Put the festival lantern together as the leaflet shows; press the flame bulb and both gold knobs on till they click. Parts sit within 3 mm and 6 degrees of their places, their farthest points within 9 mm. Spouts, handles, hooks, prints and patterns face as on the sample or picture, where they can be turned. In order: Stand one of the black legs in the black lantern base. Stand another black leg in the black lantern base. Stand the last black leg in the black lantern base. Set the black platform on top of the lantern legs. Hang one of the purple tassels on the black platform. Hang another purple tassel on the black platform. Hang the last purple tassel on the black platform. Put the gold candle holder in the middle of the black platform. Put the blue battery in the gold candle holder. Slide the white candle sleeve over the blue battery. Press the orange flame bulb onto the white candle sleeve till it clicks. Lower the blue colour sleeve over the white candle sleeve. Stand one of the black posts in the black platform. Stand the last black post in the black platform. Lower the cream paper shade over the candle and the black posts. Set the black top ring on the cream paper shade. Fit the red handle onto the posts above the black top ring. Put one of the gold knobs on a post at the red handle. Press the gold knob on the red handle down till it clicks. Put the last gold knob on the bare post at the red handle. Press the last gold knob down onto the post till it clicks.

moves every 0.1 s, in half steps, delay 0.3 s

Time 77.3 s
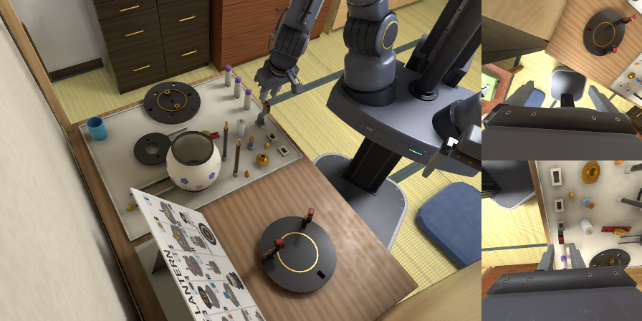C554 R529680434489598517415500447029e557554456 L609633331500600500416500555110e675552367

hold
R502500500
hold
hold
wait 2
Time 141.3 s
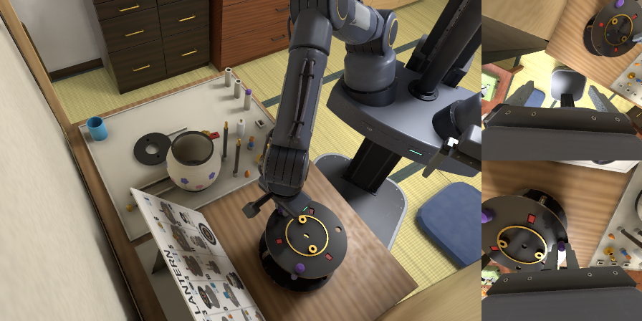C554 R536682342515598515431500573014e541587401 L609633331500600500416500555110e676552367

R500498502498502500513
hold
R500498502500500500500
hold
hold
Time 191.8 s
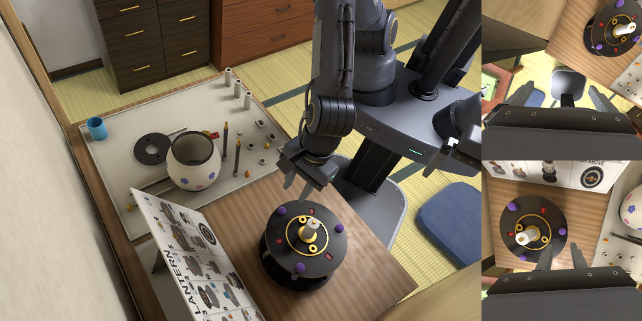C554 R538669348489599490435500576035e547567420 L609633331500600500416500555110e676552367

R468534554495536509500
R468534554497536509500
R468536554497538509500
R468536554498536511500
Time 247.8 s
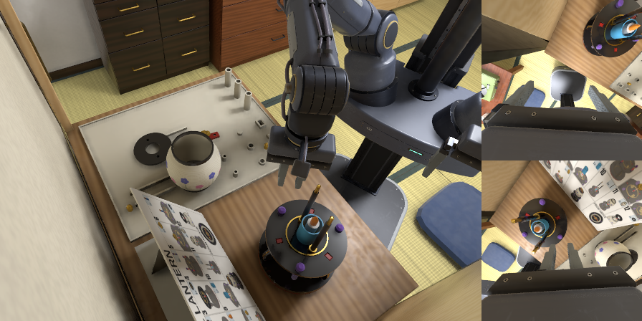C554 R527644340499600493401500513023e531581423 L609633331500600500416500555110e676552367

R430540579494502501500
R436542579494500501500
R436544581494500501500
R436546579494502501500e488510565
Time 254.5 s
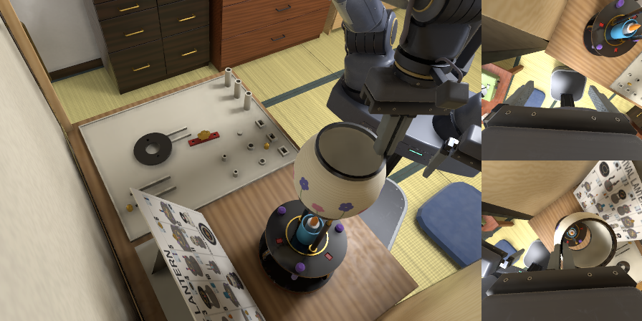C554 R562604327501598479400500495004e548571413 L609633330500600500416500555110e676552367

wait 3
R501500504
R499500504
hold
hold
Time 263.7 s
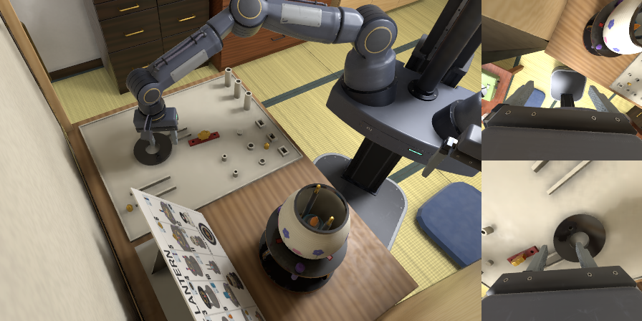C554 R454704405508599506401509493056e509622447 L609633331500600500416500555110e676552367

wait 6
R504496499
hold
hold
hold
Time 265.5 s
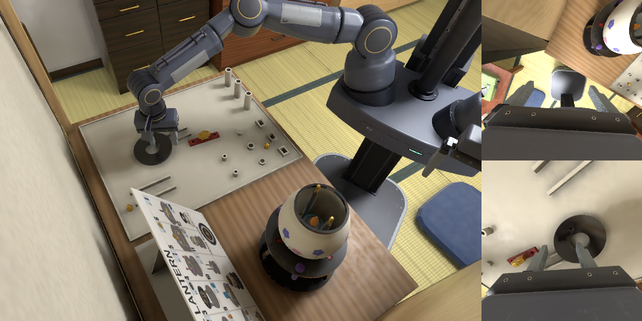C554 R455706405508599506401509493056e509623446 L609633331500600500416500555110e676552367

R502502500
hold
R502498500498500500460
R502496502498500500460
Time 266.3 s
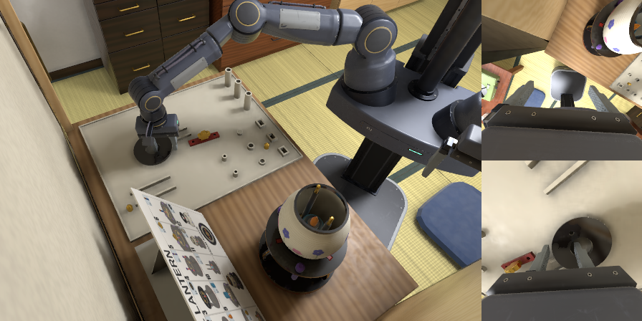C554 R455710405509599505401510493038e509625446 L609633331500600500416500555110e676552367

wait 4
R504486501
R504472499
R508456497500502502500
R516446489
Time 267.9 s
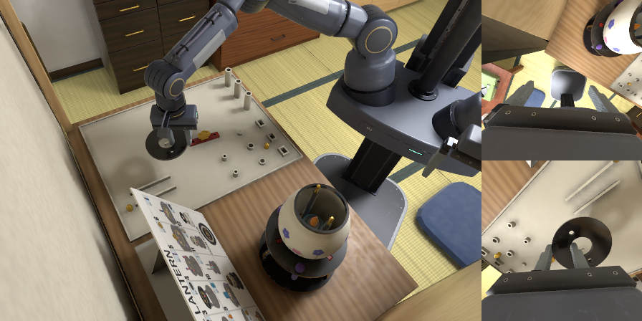C554 R473685391507600504400507501037e513603449 L609633331500600500416500555110e676552367

R577438441498506502500
R577438441498506502500
R579438440498508500500
R577440441500508500500e519474468
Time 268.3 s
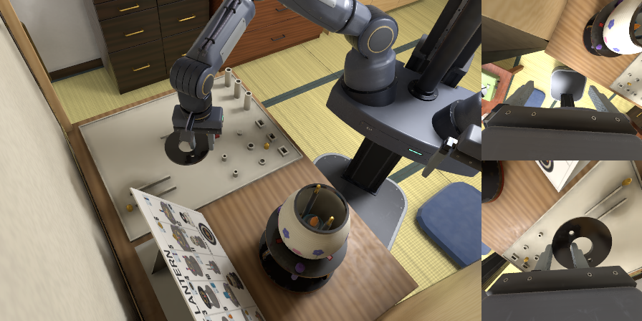C554 R489672378506600503400505506037e518593445 L609633331500600500416500555110e675552367

R579440440500506502500e518478465
R579442440500506502500
R581440438498508502500
R579442438498508502500
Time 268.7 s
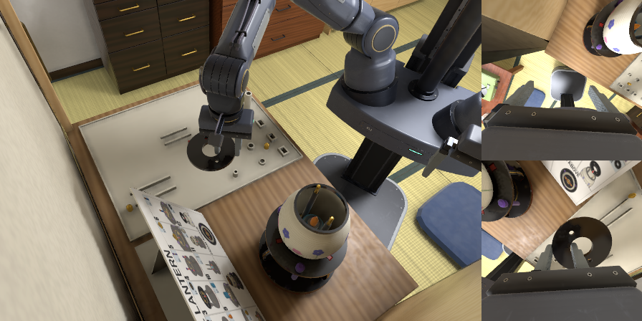C554 R505660366505600502401504511037e522586439 L609633331500600500416500555110e675551367

R579442440498508502500
R579444438498506500500e526490449
R581448438498506500500e527494445
R583450438500508502500e530498438
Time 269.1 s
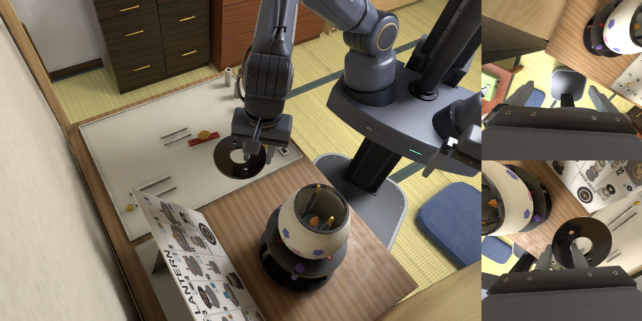C554 R519650354503600501401503516037e527582432 L609633331500600500416500555110e675551367

R585454435500508502500
R583462436498508502500
R586474433498508502500
R581486438498506502500
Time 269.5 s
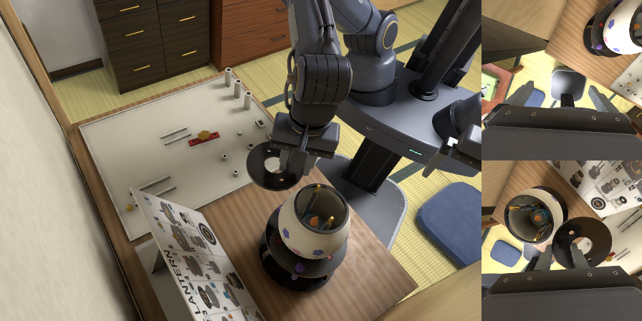C554 R538638339502600501403502522037e535580417 L609633331500600500416500555110e676552367

R567504450498506502500
R547518466498506502500
R523522482
R509516494e498514488
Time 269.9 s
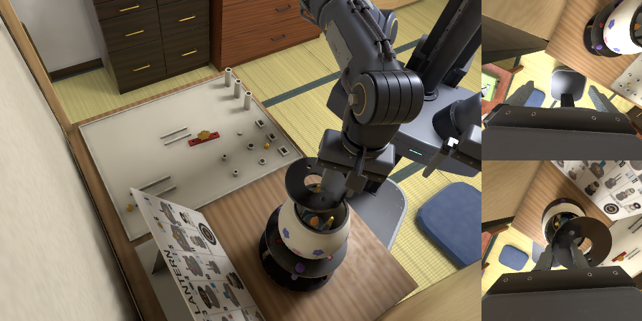C554 R555635326501600500404500527037e544581404 L609633330500600500416500555110e676552367

R500510502
hold
R500498502
hold
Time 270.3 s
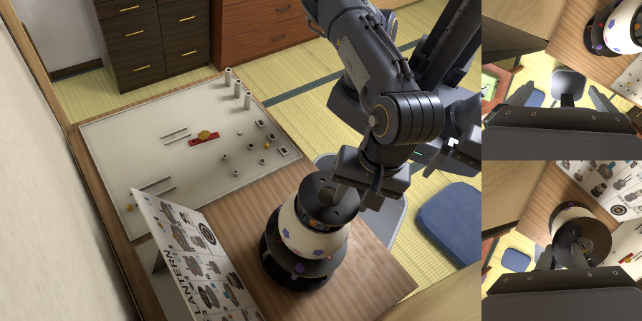C554 R558639324500600500404500529037e546582401 L609633331500600500416500555110e676552367

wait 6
R501498504
hold
hold
hold
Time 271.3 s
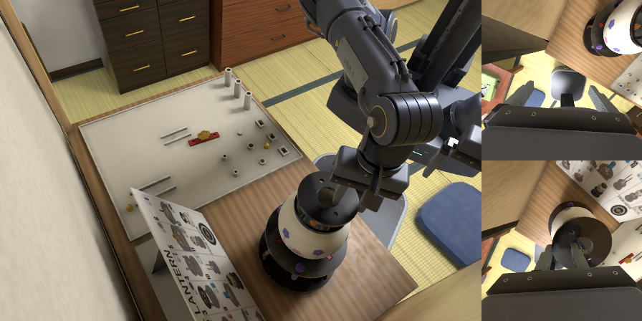C554 R558639324500600500404500529037e545583401 L609633331500600500416500555110e676552367

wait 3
R500506502500502500500
R501512504
R501512504
R500510502
R500510502
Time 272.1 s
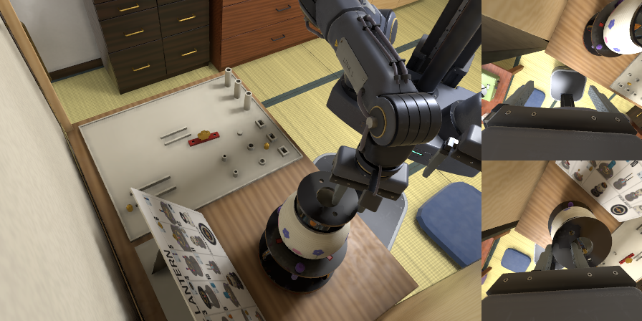C554 R558640324500600500404500530037e545583401 L609633331500600500416500555110e676552367

R500508502
R500504502
hold
hold
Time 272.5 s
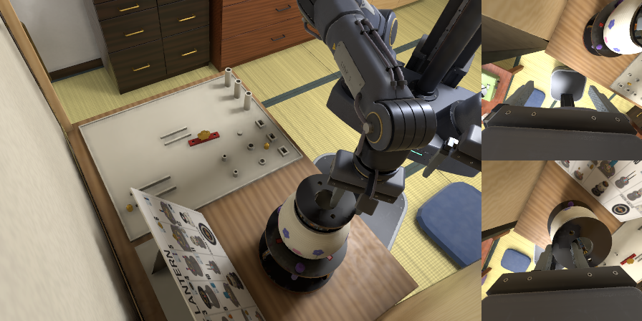C554 R558642324500600500404500530037e544583401 L609633331500600500416500555110e676552367

hold
R503512504
R503524504
R501526504
R500520502
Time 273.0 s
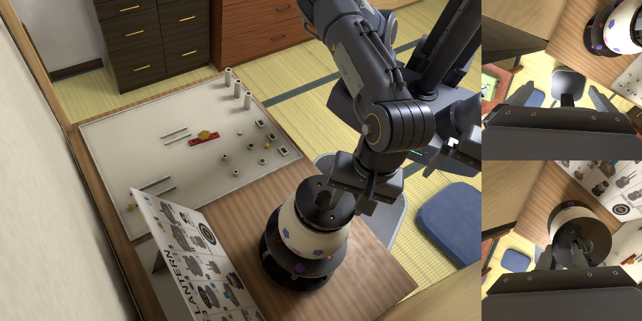C554 R558643324500600500404500530037e544584401 L609633331500600500416500555110e676552367

R502512502
hold
hold
R500500502500500500510
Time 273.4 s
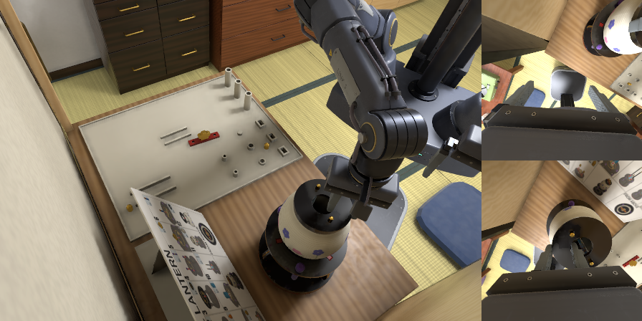C554 R558648324500600500404500529037e543585401 L609633331500600500416500555110e676552367

hold
hold
hold
hold
hold
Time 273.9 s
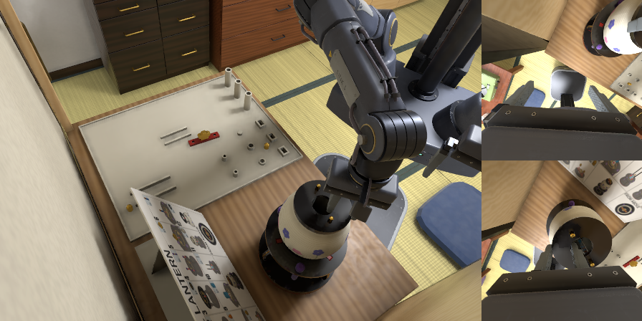C554 R558648324500600500404500529047e543585401 L609633331500600500416500555110e676552367

R502482502
R501468508498504500500
R500460535498510500500
R495464566500514500482e481466558
R491478591500518500500e473460580
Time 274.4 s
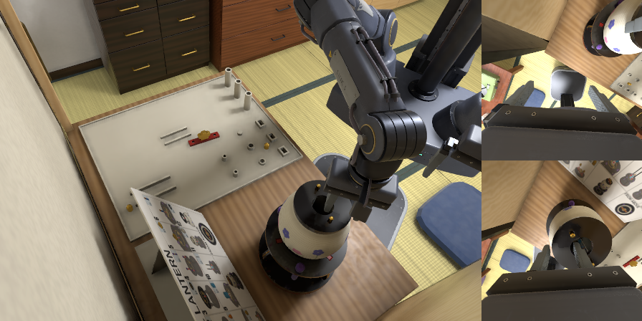C554 R558647324500600500404500530047e543585401 L609633331500600500416500555110e676552367

R484500602500518500500
R473518604502518500500
R459530598502518500500
R448538588502518500500
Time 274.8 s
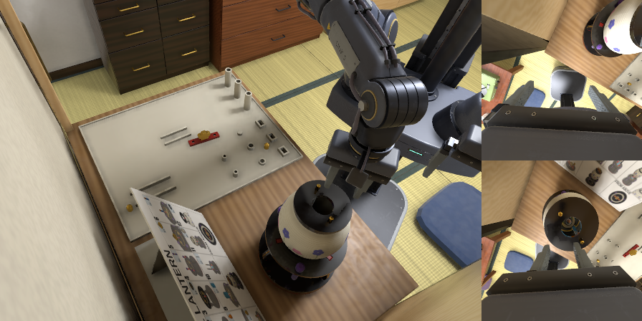C554 R556641338500600499408500540047e539575418 L609632331500600500416500555110e676551367

R440542581500518500500
R435544574500518500500e488498563
R433544570500518500500e487502555
R428548569500516500500e488504551
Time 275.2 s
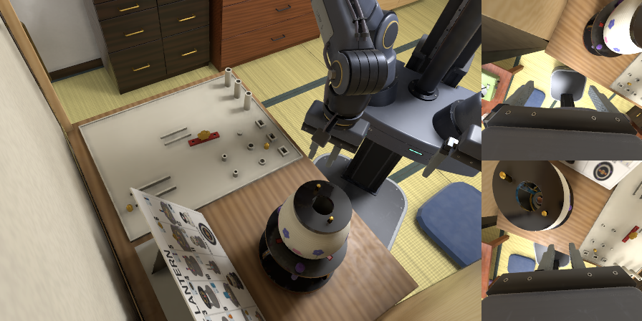C554 R549647356500600499414500550029e537571432 L609633331500600500416500555110e675551367

R428546569500516500500
R430548568502516500500
R430548568500518500500
R430548566500518500500
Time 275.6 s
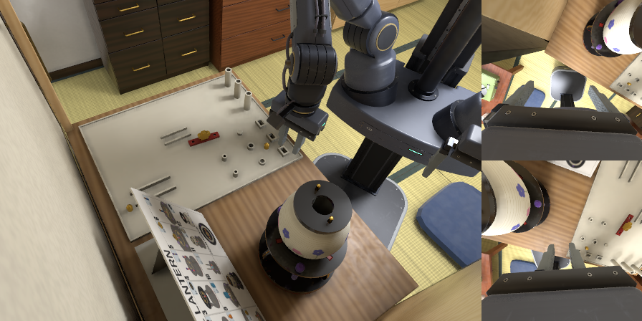C554 R534656370500600499421500561029e535570444 L609632331500600500416500555110e675552367

R432546566500516500500
R430548566500516502500e483520529
R430548566500518502500
R430548566500518500500
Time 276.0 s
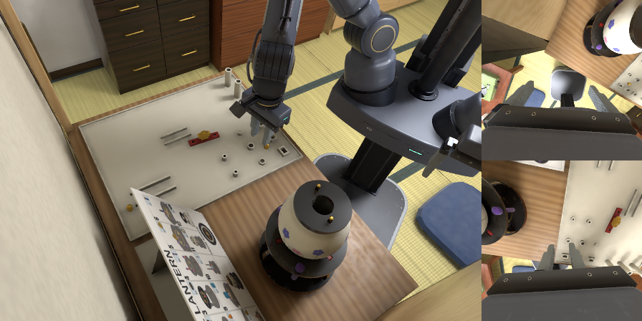C554 R517668386500600499430501571029e533571454 L609633331500600500416500555110e675552367

R432548566500516500500
R432548564500516502500
R434548564500516502500e475536522
R435554561500518500500
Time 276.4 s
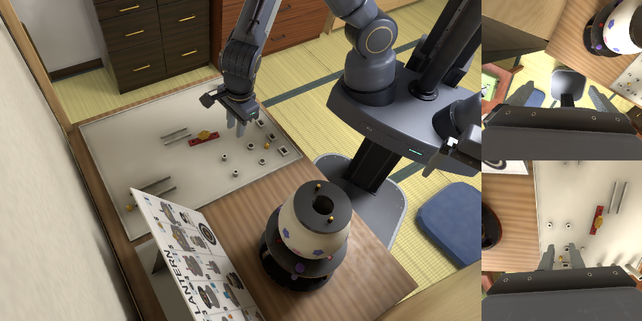C554 R502679400500600499439501580029e529576459 L609633331500600500416500555110e675552367

R440558556500516500500
R456552540500514502500
R474546525500510502500
R490532512500508502500
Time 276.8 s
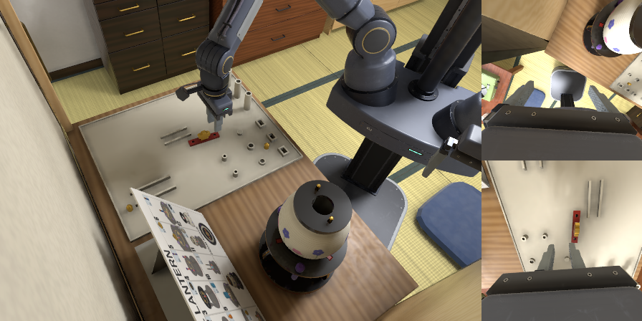C554 R488690413501600500450501586029e523585464 L609633331500600500416500555110e675552367

R499518504
hold
hold
hold
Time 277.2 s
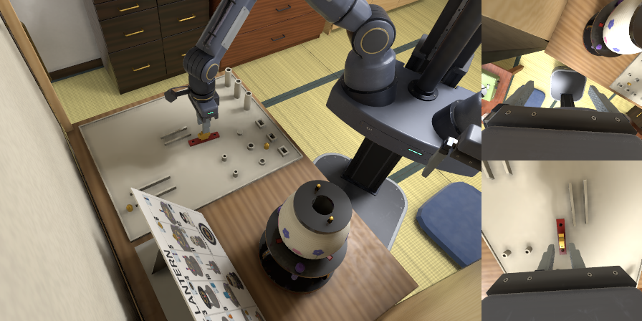C554 R482699418500600500455500589029e521589464 L609633331500600500416500555110e676552367

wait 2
R504498499
hold
R502496500
hold
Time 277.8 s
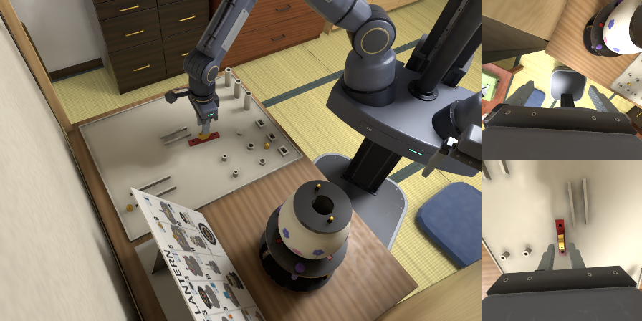C554 R482700418500600500456500590029e520589463 L609633331500600500416500555110e675552367

hold
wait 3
R504510501502500498500
R504522501504500497500
R504534499
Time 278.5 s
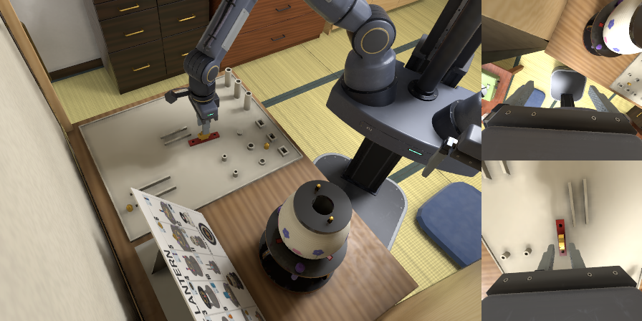C554 R482699417500600500456500590029e520589463 L609633331500600500416500555110e675552367

R504538499
R502530500e488526500
R502520502
hold
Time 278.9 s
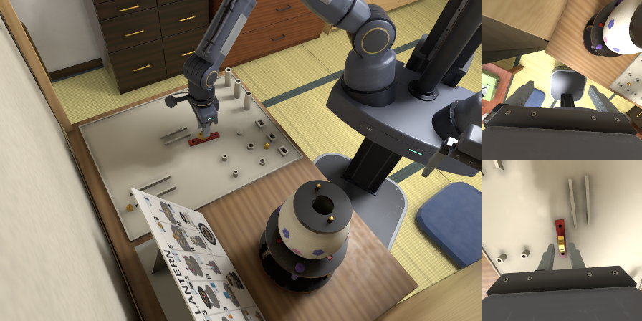C554 R483705417501600502456499590029e518594461 L609633331500600500416500555110e675552367

hold
R502498500
R502498500500500500472
hold
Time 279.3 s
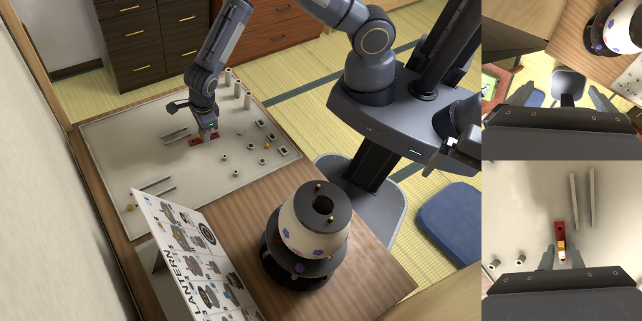C554 R483709418501600502456499590029e517596462 L609633331500600500416500555110e676552367

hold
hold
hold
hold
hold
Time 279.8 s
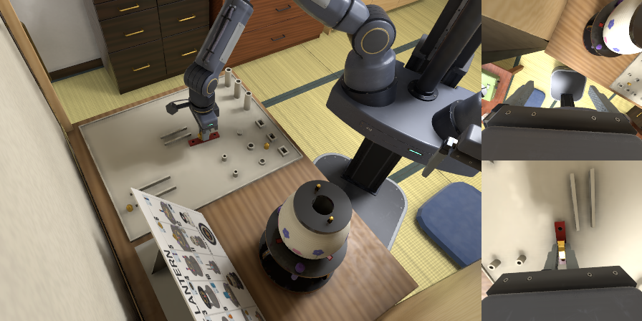C554 R483709417501600502456499590011e517596462 L609633331500600500416500555110e676552367

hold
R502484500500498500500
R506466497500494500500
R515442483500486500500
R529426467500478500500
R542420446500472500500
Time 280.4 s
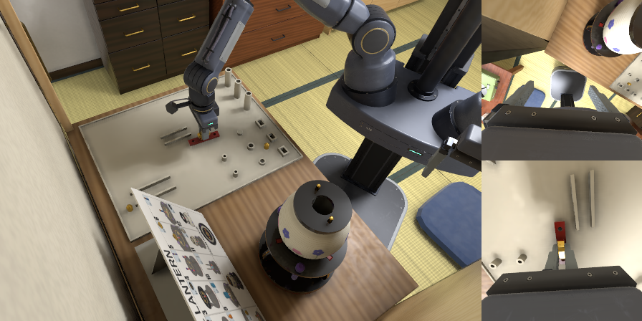C554 R483707417501600501455499589011e517596462 L609633331500600500416500555110e676552367

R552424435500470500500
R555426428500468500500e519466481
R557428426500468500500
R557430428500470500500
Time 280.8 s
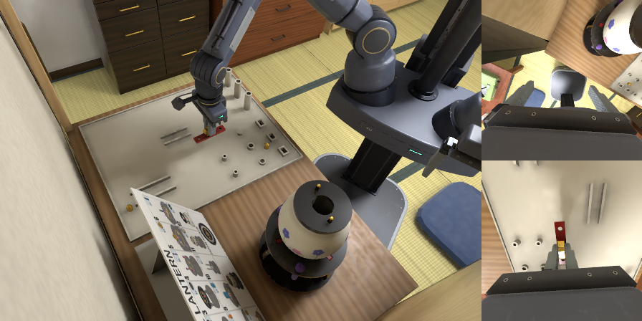C554 R490691407501600502439499579011e523584459 L609633331500600500416500555110e675552367

R559430425498470500500
R557430426498470500500
R557430426500470498500
R556430424500470500500e506494464
